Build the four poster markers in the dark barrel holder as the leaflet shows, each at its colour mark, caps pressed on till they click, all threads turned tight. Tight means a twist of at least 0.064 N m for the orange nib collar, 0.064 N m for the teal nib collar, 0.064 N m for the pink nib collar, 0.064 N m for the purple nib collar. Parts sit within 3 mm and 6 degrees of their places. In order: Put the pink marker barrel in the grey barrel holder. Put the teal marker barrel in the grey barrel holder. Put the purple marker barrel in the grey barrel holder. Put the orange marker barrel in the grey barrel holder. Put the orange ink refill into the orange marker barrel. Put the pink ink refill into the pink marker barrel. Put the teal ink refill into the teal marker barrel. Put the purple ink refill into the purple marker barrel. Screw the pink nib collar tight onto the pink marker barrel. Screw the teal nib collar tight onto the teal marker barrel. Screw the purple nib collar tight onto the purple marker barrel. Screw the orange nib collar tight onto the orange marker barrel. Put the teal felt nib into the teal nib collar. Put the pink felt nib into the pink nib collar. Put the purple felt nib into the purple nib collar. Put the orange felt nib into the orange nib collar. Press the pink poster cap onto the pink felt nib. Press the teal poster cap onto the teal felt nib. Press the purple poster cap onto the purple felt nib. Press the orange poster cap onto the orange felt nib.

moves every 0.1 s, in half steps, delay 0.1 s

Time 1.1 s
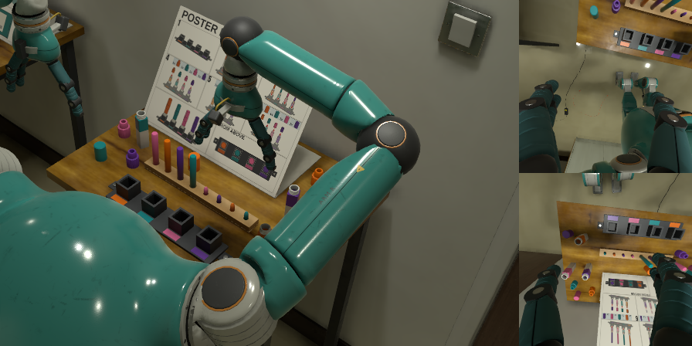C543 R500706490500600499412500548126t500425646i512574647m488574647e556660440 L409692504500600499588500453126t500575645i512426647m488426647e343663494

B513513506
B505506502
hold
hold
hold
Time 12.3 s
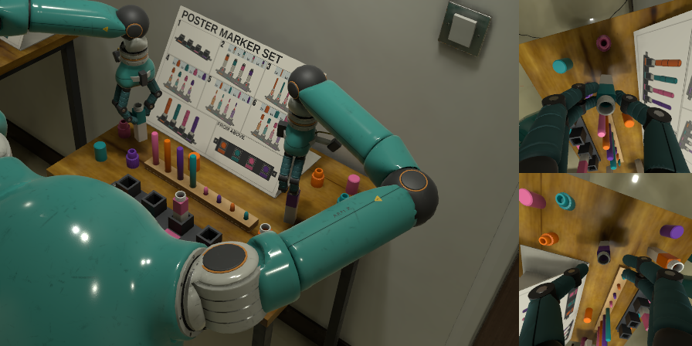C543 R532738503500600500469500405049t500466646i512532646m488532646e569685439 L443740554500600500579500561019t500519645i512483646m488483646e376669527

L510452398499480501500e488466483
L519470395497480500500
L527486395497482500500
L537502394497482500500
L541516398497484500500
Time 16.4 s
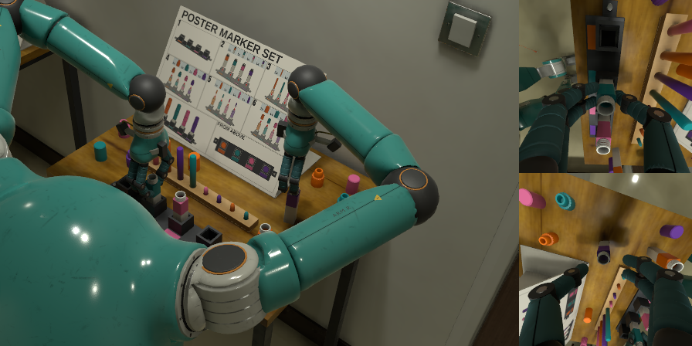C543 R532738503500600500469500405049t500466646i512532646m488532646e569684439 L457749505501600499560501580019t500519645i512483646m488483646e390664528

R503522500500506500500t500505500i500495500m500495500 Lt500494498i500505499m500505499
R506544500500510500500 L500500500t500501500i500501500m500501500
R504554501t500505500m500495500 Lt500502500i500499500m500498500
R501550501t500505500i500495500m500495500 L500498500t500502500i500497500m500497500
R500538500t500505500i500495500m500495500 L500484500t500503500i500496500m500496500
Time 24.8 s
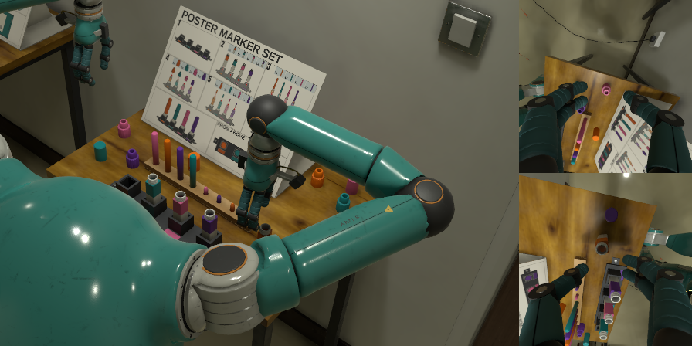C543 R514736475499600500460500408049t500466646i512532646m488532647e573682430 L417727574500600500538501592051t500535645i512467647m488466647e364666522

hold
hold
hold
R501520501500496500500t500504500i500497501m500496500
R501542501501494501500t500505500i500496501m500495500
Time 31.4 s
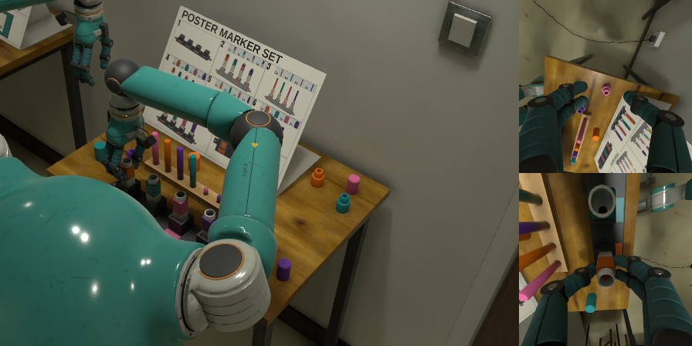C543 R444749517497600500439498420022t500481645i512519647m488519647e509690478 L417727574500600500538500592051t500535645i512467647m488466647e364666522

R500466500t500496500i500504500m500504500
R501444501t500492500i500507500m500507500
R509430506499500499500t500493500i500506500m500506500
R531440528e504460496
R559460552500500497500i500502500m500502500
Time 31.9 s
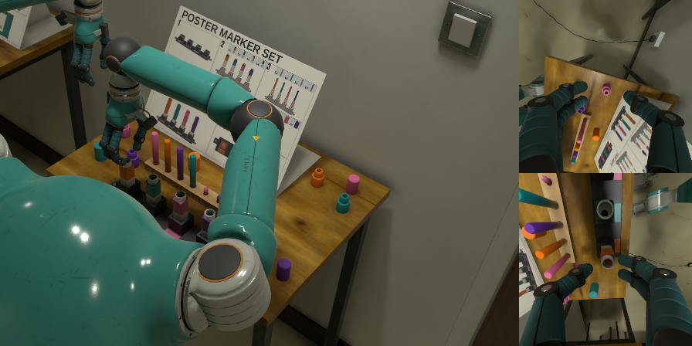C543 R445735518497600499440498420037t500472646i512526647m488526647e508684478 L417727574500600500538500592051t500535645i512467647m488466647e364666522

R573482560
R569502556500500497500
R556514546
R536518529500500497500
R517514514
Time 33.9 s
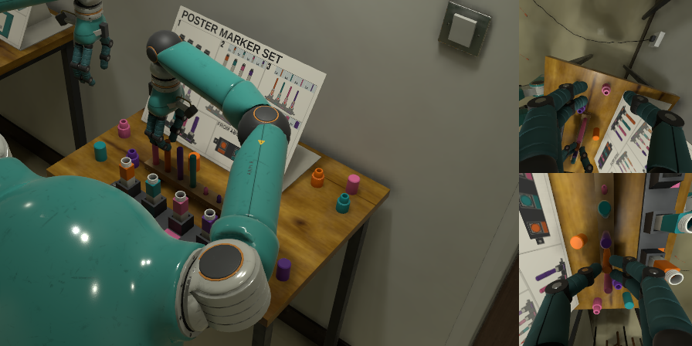C543 R464742535500600501439501420009t500487646i512513647m488513647e512687478 L417727574500600500538500592051t500535645i512467647m488466647e364666522

Rt500500499i500495500m500499500
Rt500499499i500494499
Rt500502499i500499499m500497499
Rt500508498i500498499m500494498
Rt500511496i500494497m500492497
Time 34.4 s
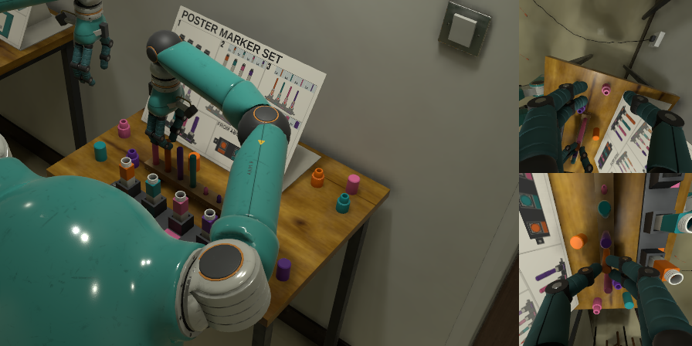C543 R464742535500600501439501420006t500487646i512509647m488511647e512687478 L417727574500600500538500592051t500535645i512467647m488466647e364666522

R500496500i500492497m500492497
R500482500m500491497
R500462497e500472497
R498434490t500509496
R490414479m500491496
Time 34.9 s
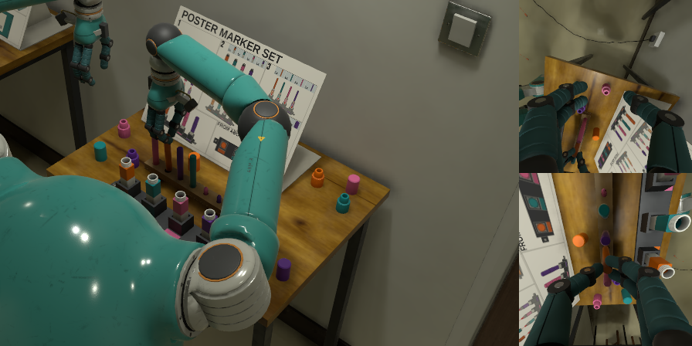C543 R464736534500600501439501420003t500489645i512508646m488511647e512684477 L417726574500600500538500592051t500535645i512467647m488466647e364666522

R473408459
R454414444t500510496
R437434444499502501500i500493497m500490496e479458493
R427458451t500512495i500492496e460466498
R437486464m500489495
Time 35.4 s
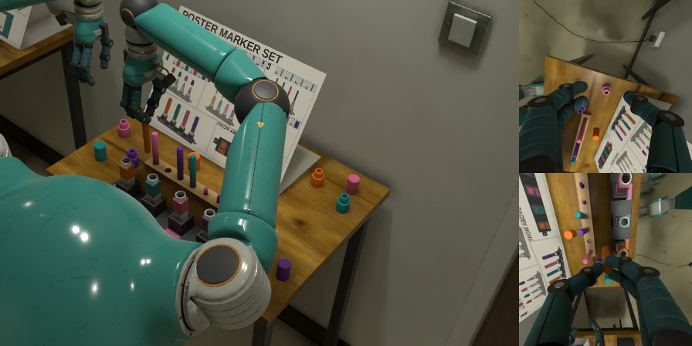C543 R452714522500600501439500421003t500489645i512507646m488511647e510671476 L417726574500600500538500592051t500535645i512467647m488466647e364665522

R456506476
R477506489i500493497
R493504496
R500502500
hold
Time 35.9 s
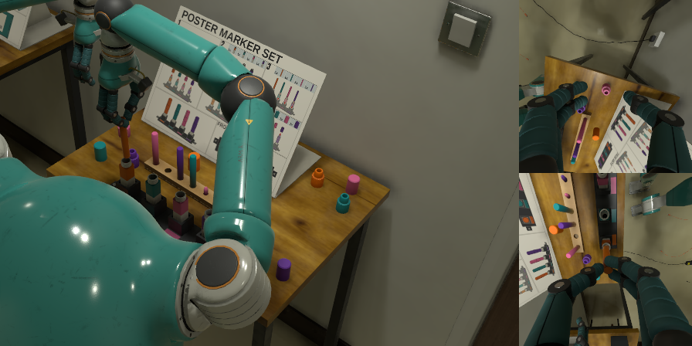C543 R444714518500600500439500421002t500490645i512507646m488511647e504670476 L417726574500600500538500592051t500535645i512467647m488466647e364666522

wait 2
R501504501500500503500
R501510501501500504500
R501512501501500504500
R500510500
R499510499i500494498m500488495
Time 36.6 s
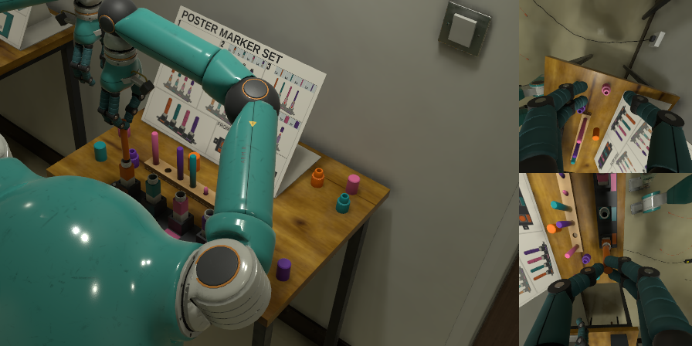C543 R444716518497600501439499421002t500490645i512507646m488511647e506671476 L417727574500600500538500592051t500535645i512467647m488466647e364666522

R500512500
R500512500
R500512500
R500510500
R500510500
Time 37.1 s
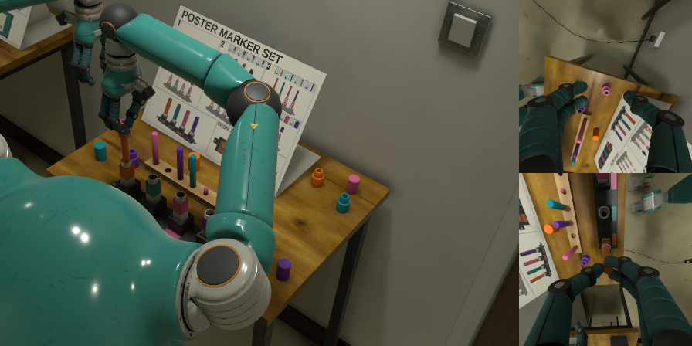C543 R444719518497600501439499421002t500490645i512507646m488511647e506673476 L417727574500600500538500592051t500535645i512467647m488466647e364666522

hold
hold
R500502500
R500518500
R500536500
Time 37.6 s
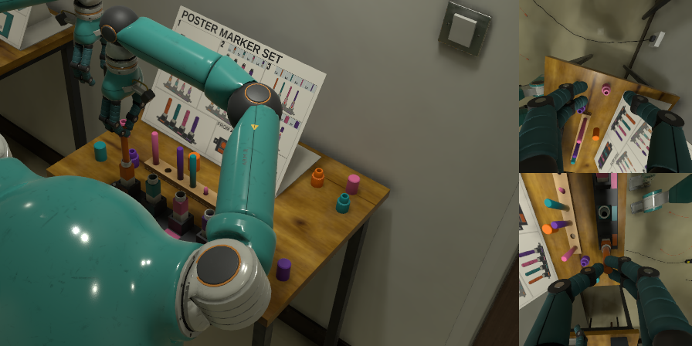C543 R444721518497600501439499421002t500490645i512507646m488511647e507674476 L417727574500600500538500592051t500535645i512467647m488466647e364666522

R500550500
R500558500
R500556500e510528501
R500548500501500501500e506522503
R501532501e504512501
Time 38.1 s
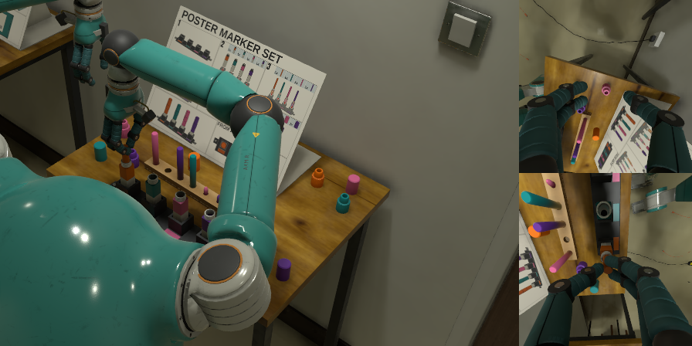C543 R444734518497600501439499421002t500490645i512507646m488511647e508682478 L417726574500600500538500592051t500535645i512467647m488466647e364666522

R500520500e501510501
R500510500
hold
hold
hold
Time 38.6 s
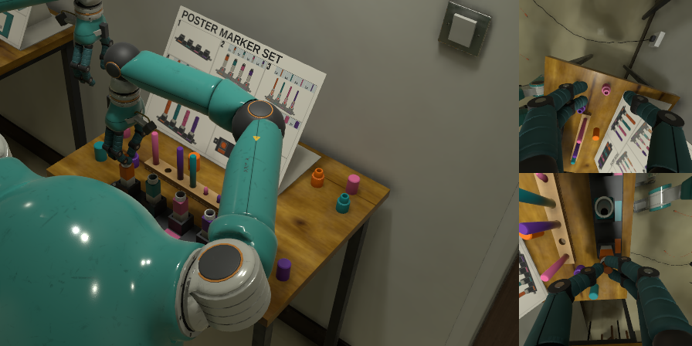C543 R444740518496600501439499421002t500490645i512507646m488511647e509684478 L417727574500600500538500592051t500535645i512467647m488466647e364666522

Rt500506498i500497499m500494498
Rt500499500i500499500m500499500
Rt500499500i500502500m500502500
Rt500498500i500503500m500503500
Rt500497500i500504500m500504500
Rt500492500i500511500m500508500
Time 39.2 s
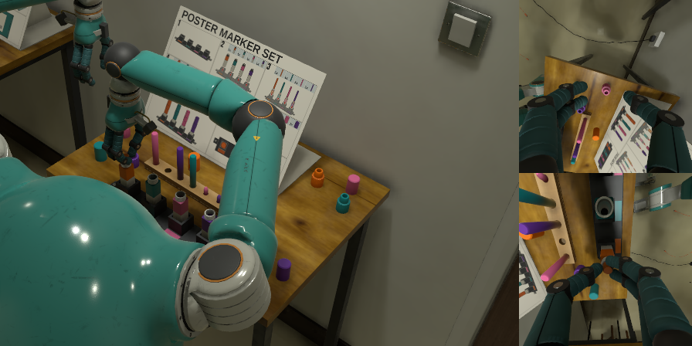C543 R444739518496600501439499421007t500487646i512508646m488513647e509684478 L417727574500600500538500592051t500535645i512467647m488466647e364666522

Rt500491499i500515500m500511499
Rt500493500i500511501m500507500
Ri500505501m500503500
hold
Rm500499500
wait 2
R500478500t500496500i500503500m500503500
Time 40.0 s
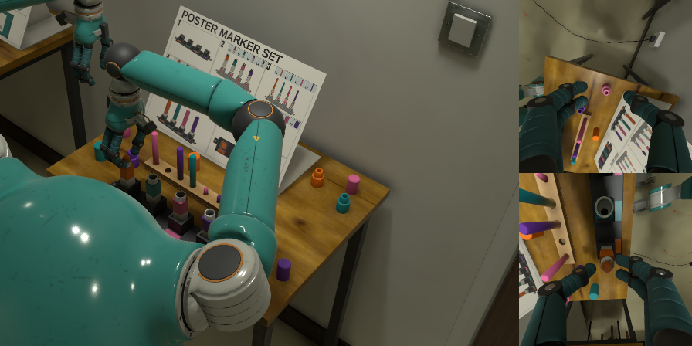C543 R444740518496600501439499421027t500478646i512522647m488522647e509684478 L417727574500600500538500592051t500535645i512467647m488466647e364666522

R501460504
R516458530499500499500
R530466555497500497500
R540486576499500496500
R545508583500500494500
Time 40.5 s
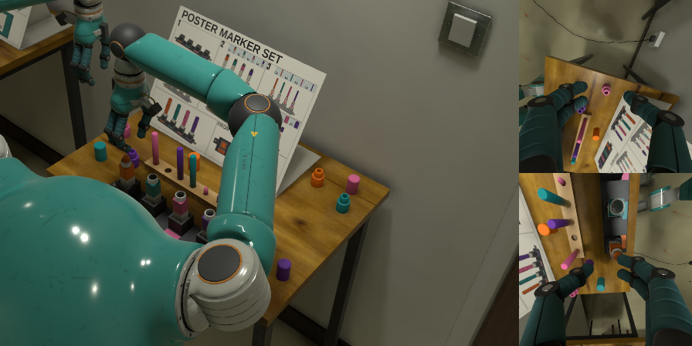C543 R448731524497600500439498421034t500474646i512525647m488525647e507680478 L417726574500600500538500592051t500535645i512467647m488466647e364666522

R538520565
R525522544
R514516522501500499500
hold
hold
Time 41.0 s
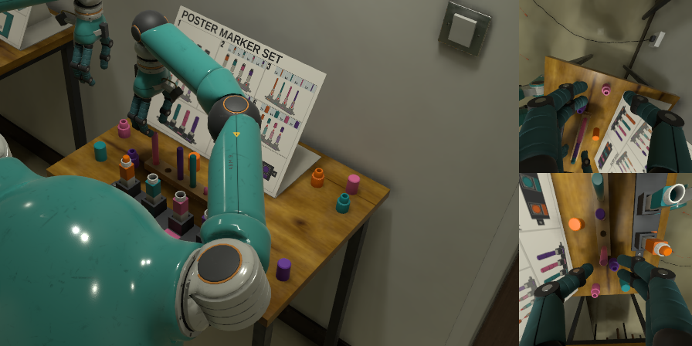C543 R456735539500600500439500421034t500474646i512525647m488525647e498683478 L417727574500600500538500592051t500535645i512467647m488466647e364666522

hold
R500512506t500505500i500495500m500496500
R500524508i500494500m500495500
R500530506t500505500i500494500m500495500
R500528503t500505500i500494500m500495500
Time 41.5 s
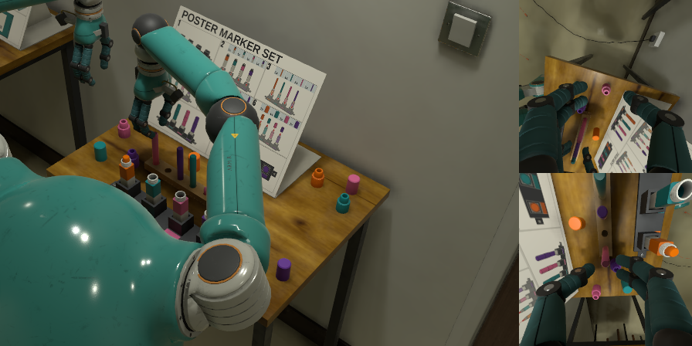C543 R456737540500600500439500421028t500477646i512521647m488522647e497684478 L417727574500600500538500592051t500535645i512467647m488466647e364666522

R499520501t500505500i500494500m500495500e500504500
R499514501t500505500i500494500m500495500
Rt500505500i500494500m500495500
Rt500505500i500494500m500495500
Rt500505500i500494500m500495500
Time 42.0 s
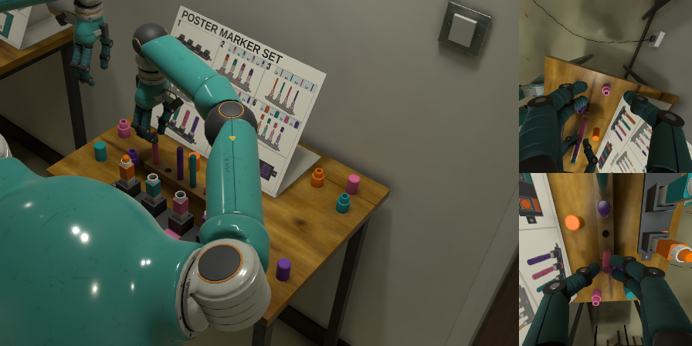C543 R456742541500600500439500421013t500484646i512513647m488515647e497686478 L417727574500600500538500592051t500535645i512467647m488466647e364666522

Rt500505500i500494500m500495500
Rt500501499i500498499m500499499
Rt500505498i500496498m500496498
Rt500510495i500493496m500493496
Rt500513494i500491496m500491496
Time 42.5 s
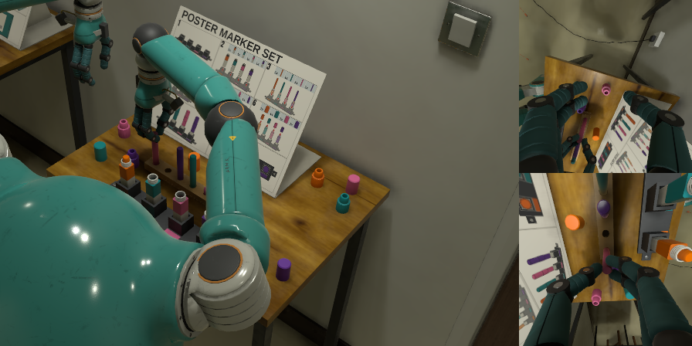C543 R456742541500600500439500421005t500488646i512508647m488512647e497686478 L417727574500600500538500592051t500535645i512467647m488466647e364666522

R500498500t500511495
R500484500m500490496
R500466497i500495498
R503450491
R507442482
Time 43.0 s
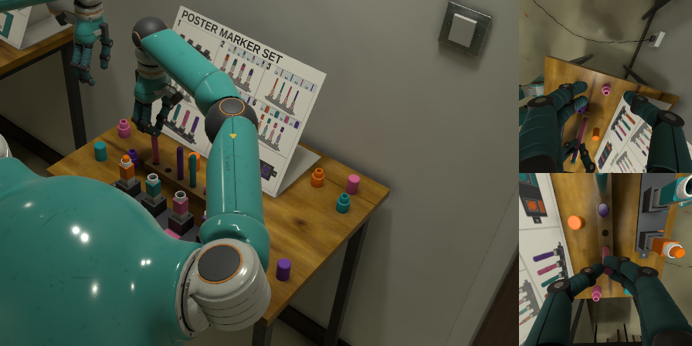C543 R456737540500600500439500421002t500489645i512505646m488512646e497684478 L417727574500600500538500592051t500535645i512467647m488466647e364666522

R516444457
R526452433500498500500e590468488
R533456418
R536454406
R539454403
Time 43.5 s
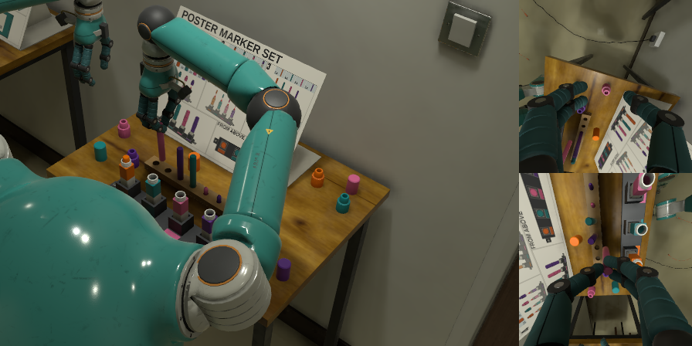C543 R462723524500600501439501421002t500489645i512505646m488512646e515676476 L417727574500600500538501592051t500535645i512467647m488466647e364666522

R543454402
R543462408
R539476418e562482465
R532492433
R521504450
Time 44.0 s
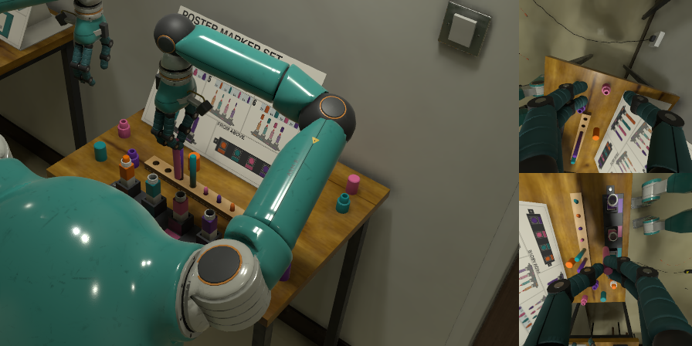C543 R473713499500600501439501421002t500489645i512505646m488512646e536670467 L417726574500600500538500592051t500535645i512467647m488466647e364666522

R510508470
R504504490
hold
hold
hold
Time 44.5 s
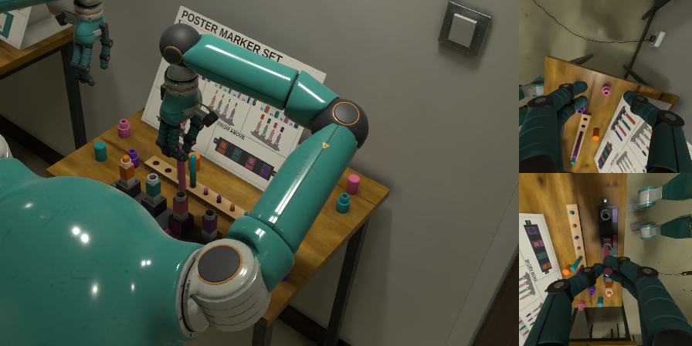C543 R475714494500600500439500421002t500489645i512505646m488512646e541670464 L417727574500600500538500592051t500535645i512467647m488466647e364666522

R500504500499500501500
R499508499499500504500
R499510499500500506500
R499510499
R499512499500500503500
R500512500
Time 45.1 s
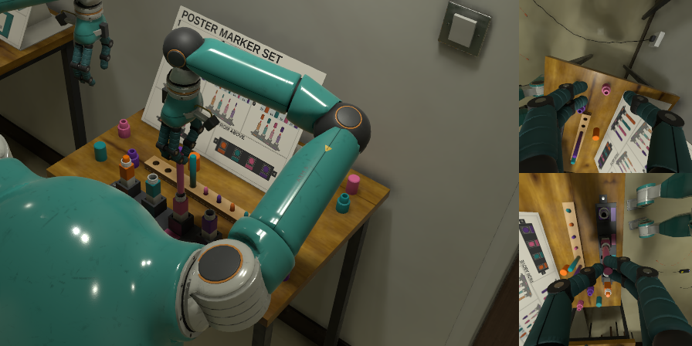C543 R475716494497600500439498421002t500489645i512505646m488512646e542672464 L417727574500600500538500592051t500535645i512467647m488466647e364666522

R503510500
R500510500
R500512500
R500512500
R500510500
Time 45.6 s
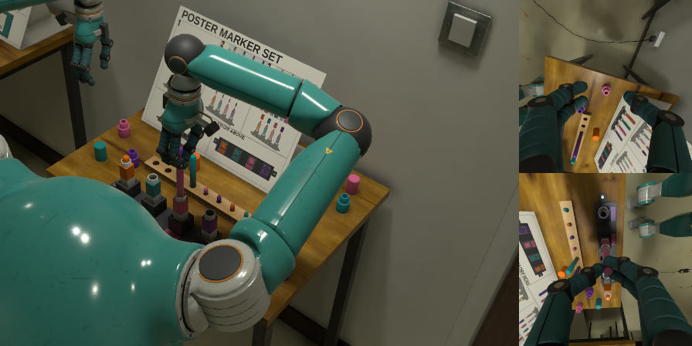C543 R475720493496600499439497421002t500489645i512505646m488512646e543675464 L417727574500600500538500592051t500535645i512467647m488466647e364666522

Ri500496499m500489496
hold
hold
R500518500
R500538500
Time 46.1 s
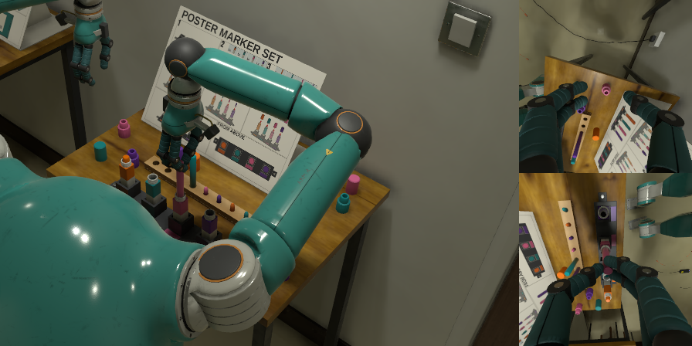C543 R475721493496600499439497421002t500489645i512506646m488511646e543675464 L417727574500600500538500592051t500535645i512467647m488466647e364666522

R500554500
R500558500
R500554500
R500548500e503518500
R500534500e499514501
